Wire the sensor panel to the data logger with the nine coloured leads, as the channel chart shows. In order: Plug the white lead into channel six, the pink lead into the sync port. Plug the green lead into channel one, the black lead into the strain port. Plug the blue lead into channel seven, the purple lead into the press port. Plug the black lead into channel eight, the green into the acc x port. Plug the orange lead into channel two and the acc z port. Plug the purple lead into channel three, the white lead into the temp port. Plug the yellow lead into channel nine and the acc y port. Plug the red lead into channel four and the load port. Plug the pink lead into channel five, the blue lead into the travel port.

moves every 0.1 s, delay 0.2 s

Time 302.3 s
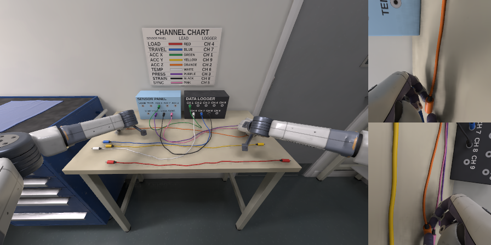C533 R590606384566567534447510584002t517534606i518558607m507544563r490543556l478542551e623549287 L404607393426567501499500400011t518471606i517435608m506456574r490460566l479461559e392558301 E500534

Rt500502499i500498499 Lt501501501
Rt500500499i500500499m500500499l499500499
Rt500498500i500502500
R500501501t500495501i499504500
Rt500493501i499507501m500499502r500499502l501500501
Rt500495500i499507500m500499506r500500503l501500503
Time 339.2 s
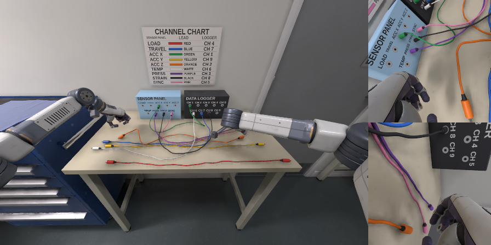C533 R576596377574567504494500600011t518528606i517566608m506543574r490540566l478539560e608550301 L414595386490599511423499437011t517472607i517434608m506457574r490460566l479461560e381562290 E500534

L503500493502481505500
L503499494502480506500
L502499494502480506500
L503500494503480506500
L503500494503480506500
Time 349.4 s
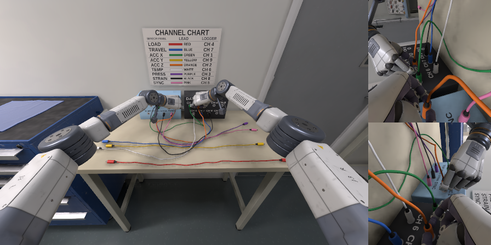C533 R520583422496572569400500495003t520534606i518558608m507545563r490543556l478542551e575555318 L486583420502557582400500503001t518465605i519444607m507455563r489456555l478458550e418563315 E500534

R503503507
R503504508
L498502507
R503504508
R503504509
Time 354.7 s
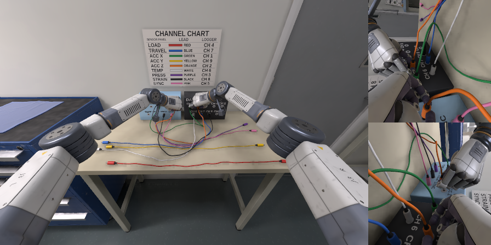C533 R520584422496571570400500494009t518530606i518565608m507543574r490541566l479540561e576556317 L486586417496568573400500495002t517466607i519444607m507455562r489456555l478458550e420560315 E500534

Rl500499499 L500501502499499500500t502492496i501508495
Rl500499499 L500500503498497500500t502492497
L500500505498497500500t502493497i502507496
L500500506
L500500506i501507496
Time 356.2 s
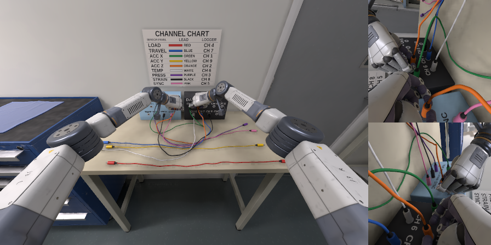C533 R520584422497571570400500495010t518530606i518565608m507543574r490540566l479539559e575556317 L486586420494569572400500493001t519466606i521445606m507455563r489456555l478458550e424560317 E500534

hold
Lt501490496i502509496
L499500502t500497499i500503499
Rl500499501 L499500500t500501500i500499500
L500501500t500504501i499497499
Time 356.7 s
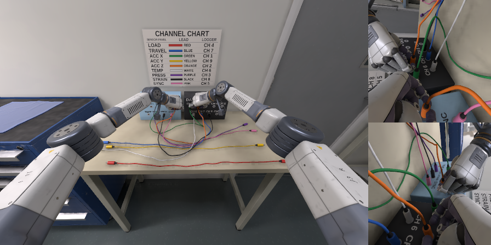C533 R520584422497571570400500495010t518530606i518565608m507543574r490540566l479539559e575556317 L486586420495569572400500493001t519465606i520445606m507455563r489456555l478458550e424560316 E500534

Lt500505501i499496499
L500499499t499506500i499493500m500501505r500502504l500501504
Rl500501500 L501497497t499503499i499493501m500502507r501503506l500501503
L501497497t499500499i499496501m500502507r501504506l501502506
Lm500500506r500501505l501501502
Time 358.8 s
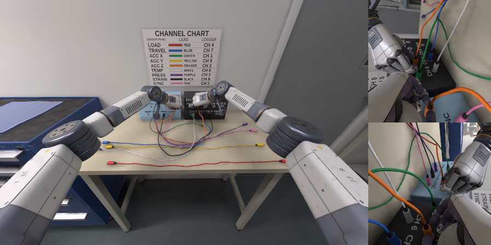C533 R520584422496571570400500495010t518530606i518565608m507543574r490540566l479539560e575556317 L486585418494569572400500493002t518467606i518442608m507457571r490460563l479461557e422559316 E500534

Lm500500497r500500497l500500498
hold
Lm500500497r500499497l500499498
L499500503t503484491i504518488m500499498
L498500504t503483490i504518487m500499498
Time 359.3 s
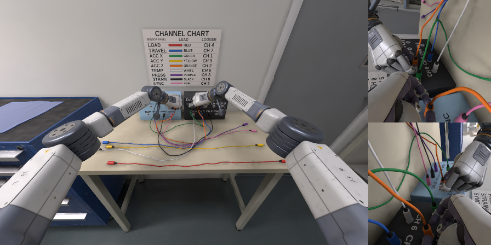C533 R520584422496571570400500495010t518530606i518565608m507543574r490540566l479539560e575556317 L486585418494569572400500493002t517466606i518442608m507457566r491460559l479461553e422559316 E500534

L497500505i504519487r499499499l500499499
L496501506m500499499
L496501507
L496501507r500498499l500499499
L496501507
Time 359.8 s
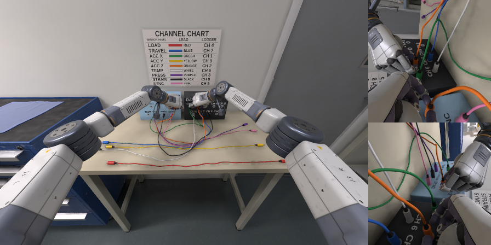C533 R520584422496571570400500495010t518530606i518565608m507543574r490540566l479539560e575556317 L486585419495569572400500493002t518466606i519442608m507456564r490459557l479460552e422559316 E500534

L496502508
L495502508
L495502508
Rl499500500 L495502508
L495502509
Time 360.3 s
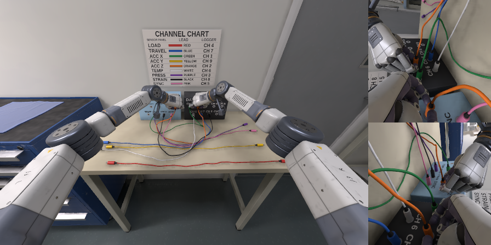C533 R520584422497571570400500495010t518530606i518565608m507543574r490540566l478539560e575556318 L486584420495569572400499493003t520466606i519442607m507455563r490457556l478458551e424559317 E500534

hold
L495503509
L496503508
hold
L495503507
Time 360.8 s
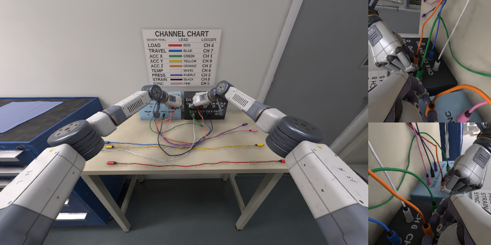C533 R520584422497571570400500495010t518530606i518565608m507543574r490540566l478539560e575556318 L486584421495569572400500493003t521467606i519442607m507455563r490457556l478458551e424559317 E500534

Rl500499501 L495503508
hold
L495503509
Lt498482490i503518489
Rl500500499 L494503510t499482489
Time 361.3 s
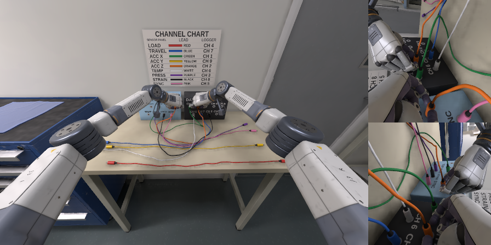C533 R520584422497571570400500495010t518530606i518565608m507543574r490540566l478538560e575556318 L486584421495569572400500493003t521467606i519442607m507455563r490457556l478458551e425559317 E500534

hold
L494503510
L494503511
Rl499501500
Rl500501500 L495503509
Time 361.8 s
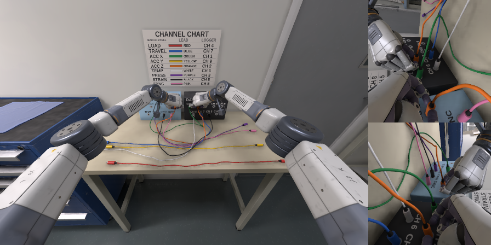C533 R520584422497572570400500495010t518530606i518565608m507543574r490540566l478538560e574556318 L486584422495569572400500494003t521466606i519442607m507455563r490457556l478458551e426559318 E500534

Rl501501500 L497503505
L498503504
Rl501500500 L498503504
hold
hold
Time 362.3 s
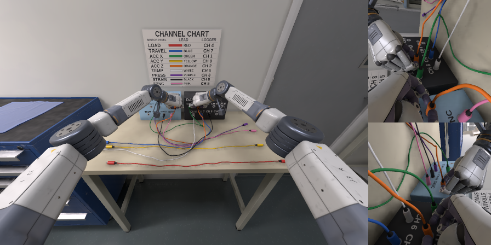C533 R520584422497572570400500495010t518530606i518565608m507543574r490540566l478539559e575556318 L486584421495569572400500493003t521466606i519442607m507455563r490457556l478458551e425559317 E500534

L499502501
L500502498
hold
Rl500500501 L500502499
hold
hold
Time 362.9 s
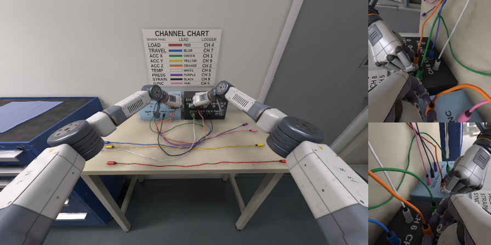C533 R520584422496571570400500495010t518530606i518565608m507543574r490540566l479539559e575556317 L486584420494569572400500493002t520466606i519442609m507455563r490457556l478458551e424559316 E500534

Rt500499500i500501500 L500501501t501491496i502510494
R501502503 Lt501500500i500501500
Lt500502500i499498500
R501500502 L500499500t500505501i499496500
R501496499l499501501 L500494496t499507500i499492499m500501503r500501502l500501501e493492499
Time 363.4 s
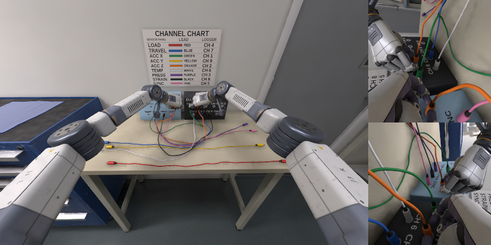C533 R520584422496571570400500495010t518529606i518565608m507543574r490540566l479539560e575556317 L486584420494569572400500493002t520466606i520442609m507455563r490457556l478458551e424559317 E500534

R501491494499501500500 L500487490500499500500t498506500m500501507r500503504l501502505
R501484483499503500500 L498482475500495500500t498502500i499496499m500502507r500501505l500501504
R502482471499505500500 L493483461501491500500t499499500i499500499m500501507r500501503l501502504
R510486468500509500500l500499499 L482489457501486499500m499500505r500499504l500501504
R520494471500513499500 L470495462501482499500l501501504
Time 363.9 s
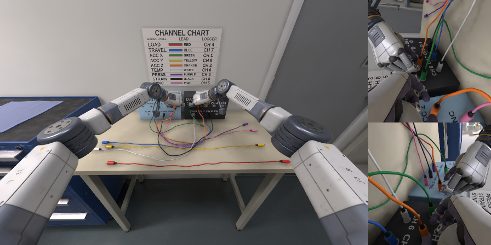C533 R520581419497571570400500496011t518529606i518566608m507543574r490541566l478540560e580554315 L486580416492569572400499490013t518473606i518433608m507456569r490459559l479460554e419555314 E500534

R529499481500515500500e536482481 L461500470501480499500r500499503l500499503
R534501488500516500500e530482481 L457502473501480499500m500500501r500500502l500500502
R537501493501516500500 L456502475501480499500l500500501
R537501495501515499500 L456501475501480499500
R537501497500515500500 L456501476501480499500r500501501
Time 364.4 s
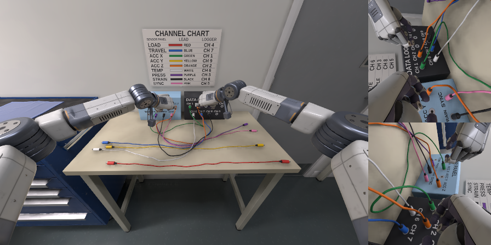C533 R531578407513571570402500517011t518529606i518566608m507543574r490540566l478539559e598546307 L470578398473567569407501462011t518472606i517434608m506457574r490458564l478461559e398551305 E500534

R538502497500516500500 L456502476501480499500
R538503498500516499500 L455502476500479499500
R538503498501516499500 L455502476500479500500r500501501e480498481
R538504499501516499500 L456504476501480500500
R537507500501516499500 L456506476501480500500
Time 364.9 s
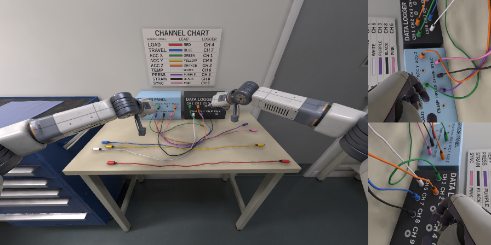C533 R550578405531570564410501543011t518529606i518566608m507543574r490540566l478539559e608543301 L448578385453567558425504434011t518471606i517434608m506457574r490459565l478461559e385552295 E500534

R537510501500516499500e508502493 L456509476501479500500
R535513502500515500500e506502495 L456511477501479500500
R535514503501515499500 L457515478501480499500
R534517504501516499500 L458517478501480499500
R533519505501516499500 L459520478501480500500
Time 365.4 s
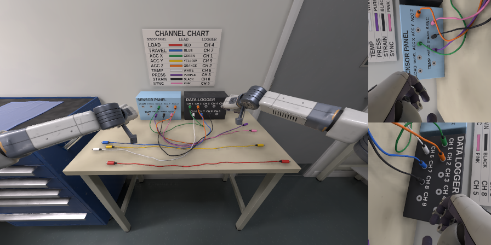C533 R569582405548569555424501565011t518529606i518566608m507543574r490540566l478539559e612544297 L425581372436566540452507412011t518471606i517434608m506457574r490460566l479461559e376554285 E500534

R532521506501516499500 L459522478501480500500e490505485
R530522506501515499500 L460523478501480500500
R529522506501515499500 L461522479501480500500
R524518505501513500500 L468519482500483500500
R518514504500510500500 L476514487500488500500
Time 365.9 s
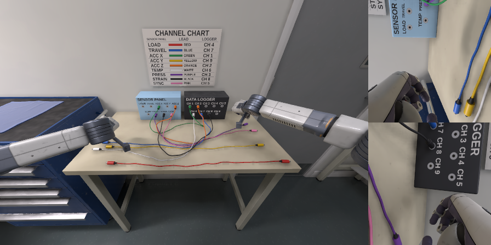C533 R586591407561568541444500583011t518529606i518566608m507543574r490540566l478539559e613549297 L405591361427566518484510402011t518471606i517434608m506457574r490460566l479461559e370557276 E500534

R510507502 L487507493500493500500
hold
L500500500
hold
hold
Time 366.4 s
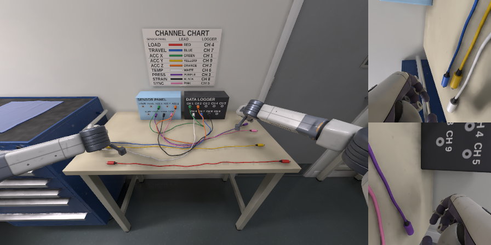C533 R594597408566567532456500590011t518529606i518566608m507543574r490540566l478539559e611552299 L394597354425566505502510401011t518471606i517434608m506457574r490460566l479461559e369559273 E500534

hold
hold
L501499500
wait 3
R501511501 L500511500500503500500
R502522501 L501521501500506500500
R502526501 L501525501500506500500
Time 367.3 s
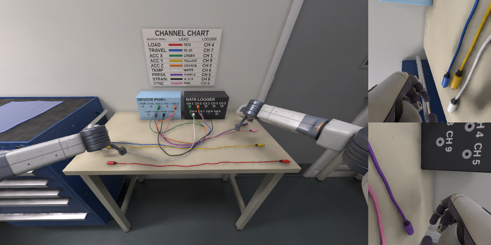C533 R594597408566567533456500590011t518529606i518566608m507543574r490540566l478539559e611552299 L395596354425566505502510401011t518471606i517434608m506457574r490460566l479461559e369559273 E500534

R500521501 L500521501500504499500
R500515500 L500516500
R500512500 L500512500
R500506500 L500506500
hold
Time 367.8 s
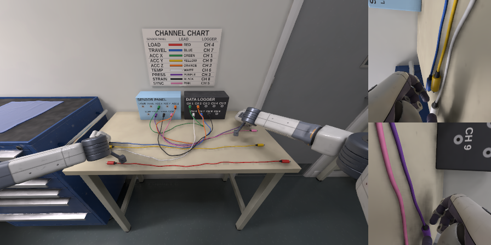C533 R595607408566567532456500590011t518529606i518566608m507543574r490540566l478539559e611556300 L395606355426567510495510401011t518471606i517434608m506457574r490460566l479461559e368562271 E500534

hold
L500501500
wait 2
L500501500t500501501
hold
Ri500499500
Rt501499501
hold
Rt501505500i501495500 L499501500t501496500i501505500
L498501500
R501502501i501495500 Lt501496500i501505500
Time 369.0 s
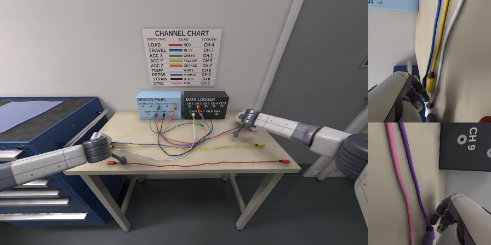C533 R595608409566567533456500590011t517529606i517565608m507543574r490540566l478539559e610557300 L395608355426567510495510401011t517471606i517434608m506457574r490460566l479461559e368563271 E500534

R501502501t500502500i500495500 L499501501i500505500
Rt500501500i500495500 Lt500498500i500505500
Rt500498500i500499500 Lt500502500i500505500
Rt501502498i501497498m500500498r500500498l501501499 Lt501500500i501502499r500500499
Rt501506496i501494496m500500497r500500497l501501497 Lt501497498i501504497m500500498r500500497l500499498
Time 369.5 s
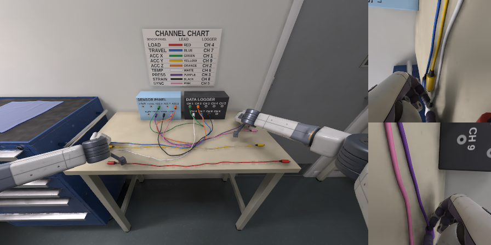C533 R595608409566567533456500590003t517533606i518559608m507543574r490540566l478539559e610557300 L395608355426567510495510401003t517467606i518441608m506457574r490460566l479461559e368563271 E500534

Rt501508496i501493496m500500497 L500500500i501503497m500500497l501500497
R500501500t501508497i502491496m500500497r500500497 Lt501496498m500500497r500500497l501499497
R500498500m500500497r500500497l500500498 L500496501t501499499i500502499m500500497r500500497l501499498
R500495500m500500497l500500498 L501491501m500500497r500500497l501500498
R498485499500499500500t500507497m500500497r500500497l500501498 L504481503500503501500m500500497r500500497l500500498
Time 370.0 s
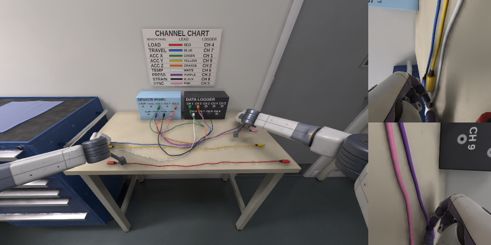C533 R595608409566567533456500590002t518534605i519559607m507543570r490541562l479540557e610557300 L394608355426567510495510401002t517466606i519441607m506457571r490460563l479460557e368563271 E500534

R496472498500495500500t500504498i500495497m500500497l501501498 L506471506500509501500t500497499i501505499m500500497r500500497l500500498
R494462496501491500500t500503499i500496498m500500497r500501497l500501498 L509465511500515501500
R491461493500487500500m500500497l500501498 L512467515499518501500i501505498m500500497r500499498l500499498
R488464493500484500500m500501498 L516474519499520501500t500495498i501505497m500500497
R486466493500483500500r499501499l500501499e512483486 L520481523499521501500t500494497i501506497r499499498l500499498
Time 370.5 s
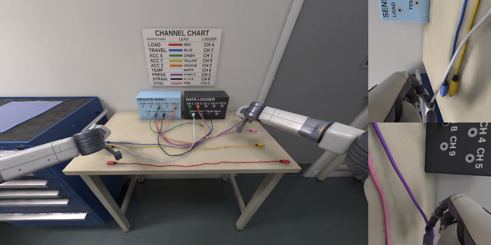C533 R593597408564567538449500586002t518534606i519558608m507544565r490541558l479541553e613553298 L397596358428566520482510402002t518467606i519442608m506457567r491460559l479460554e367560269 E500534

R482470493500484500500r499501499 L522488524499521501500t500493496i501507496m500499498r499499498
R476473493500484500500 L524491524499521501500t500492496i501508496
R470479495500484500500r500501499 L524494524499520501500i501509495r500499499
R466484497500483500500e499496500 L525497525499520501500t501491495m500499499r500498499e505495510
R464490498499483500500e495495504 L526499526499521500500
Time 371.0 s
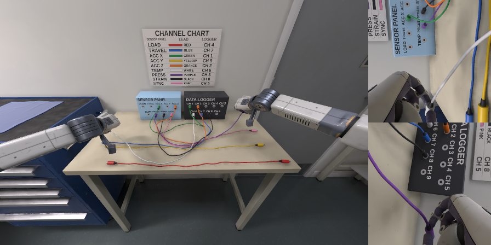C533 R583582405551567554427500568003t518534606i519558608m507544564r490542557l478542552e617546292 L408588370437565542449506414003t518467606i518442608m506456563r490459557l478459552e367558270 E500534

R463495499499484500500e493496506 L526499525500521500500
R462498499500484501500e492498508 L526500525500521501500
R462500499500483501500e492500508 L525500524499520501500
R463501500500483501500 L525501525499520501500
R463500500500484500500 L526501525499521501500
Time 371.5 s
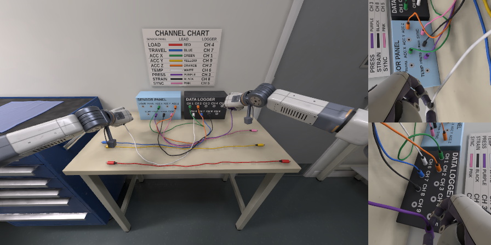C533 R564578404534567566411500545003t518534606i519558608m507544564r490543557l478542552e615544294 L421588383454565561423504437003t518467606i518442608m506455563r490457556l478459551e371556277 E500534

R462500500500484500500 L525501525499521501500
R462501501500484500500 L525501525499521501500
R463503503500483500500 L523503526499520501500
R463504505500483500500 L522505527499520501500
R469508511500485500500t500504498i500495497 L519510528499520501500
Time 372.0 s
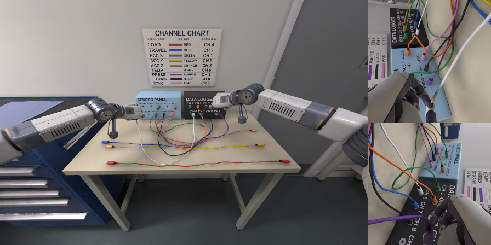C533 R545578405514567573402500519003t518534606i519558608m507544564r490543557l478542552e610546300 L435588396476566571406501467003t518467606i518442608m506455563r490457556l478459551e377553286 E500534

R478513518500488500500t500505498i500494497l500500499 L514515528499521501500
R488515523500492500500i501493496m500501499 L508520527499517500500
R495513523t501507497i502492496 L504521526500509500500
R499508518t500506497i501493496e483506509 L502517521t500490495i502510494
R500504512t500503498i500496498e488502506 L500509515t500493497i501508496l500499499
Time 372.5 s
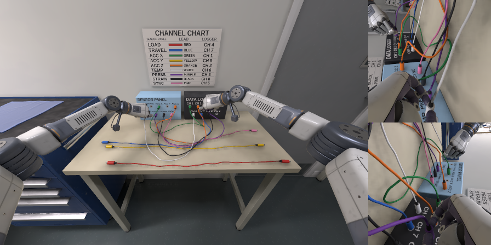C533 R533583412499567574400500498003t518534606i518558608m507545563r490543556l478542551e598554308 L442595410498567574400500497003t518467606i518442608m506455563r490457556l478459551e390561299 E500534

R500501506e494499502 L500502508501500500500t500496498i501505498
hold
R500499501 Lm500500501l500501501
Lr500500501
hold
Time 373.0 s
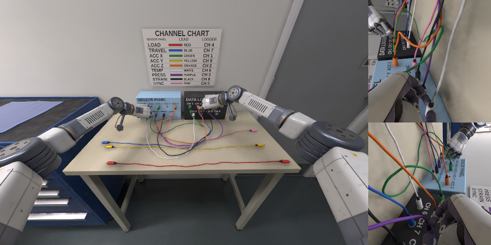C533 R533585417499567574400500498003t518534606i518558608m507545563r490543556l478542551e593556311 L443598416499567574400500498003t518467607i518442608m506455563r490457556l478458551e397565304 E500534

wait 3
L499499501
hold
L500499500
hold
hold
R501500503499498500500t500504498i501494497m500499501l501499501 L500500502498503500500t500495498i501506497l501500500
R501500505497497500500t500507497i501492496 L500500503496505500500t501492496i502509495
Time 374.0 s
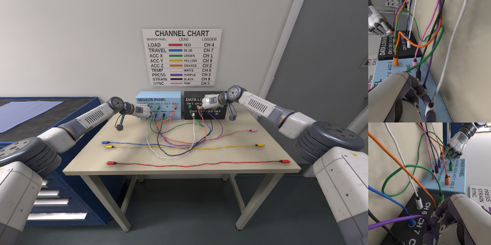C533 R533585417499567574400500498003t518534606i518558608m507545563r490543556l478542551e593556311 L443598416499567575400500498003t518467607i518442608m506455564r490457557l478459552e397565304 E500534

R500500506t500508496i502491495 L501500504496504500500t501491496i502510495
R500501506499499500500t500509496i502490495m500500499 L500501505t501490495r500500499
R500500505l500501499 L500500505m500500499l500499499
R501500506t501510495 L499500506
R501501508t501512494i502488493 L499501507i501510494
